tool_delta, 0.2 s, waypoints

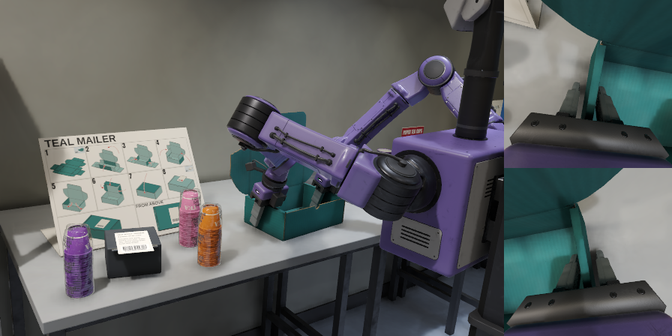R 242 517 1481, -22 94 26, 76 0 65, 32. L 51 516 1326, -22 94 26, 77 0 64, 32. Base. Camera 1347, 1 26 96, 100 -5 0

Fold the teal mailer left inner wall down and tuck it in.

R506499502500500500505 L505500503500501500500 B500500500
